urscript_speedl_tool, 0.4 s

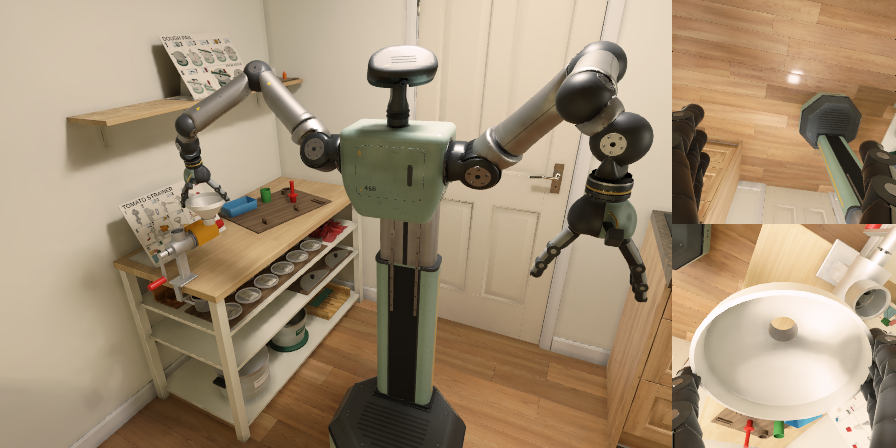R -512 549 1443, 0 97 25, -100 1 -2, 126, tips 0 -81 142, 23 74 146, 0 78 145, -23 75 146. L 403 397 599, 0 100 0, -91 0 41, 126, tips 0 76 145, 23 -74 147, 0 -74 147, -23 -74 147. Base. Camera 886, -2 42 91, 100 5 0

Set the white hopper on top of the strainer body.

speedl(in_tool([-0.003, 0.254, 0.004, 0.00, 0.00, 0.02]), a=5) # right
rq_move(0) # right
set_thumb([0.000, 0.000, 0.000]) # right
set_index([0.000, 0.000, 0.000]) # right
set_middle([0.000, 0.000, 0.000]) # right
set_ring([0.000, 0.000, 0.000]) # right
speedl(in_tool([0.002, 0.003, 0.000, 0.00, 0.00, 0.00]), a=5) # left
rq_move(0) # left
set_thumb([0.000, 0.000, 0.000]) # left
set_index([0.000, 0.000, 0.000]) # left
set_middle([0.000, 0.000, 0.000]) # left
set_ring([0.000, 0.000, 0.000]) # left
set_base([0.000, 0.000, 0.000])
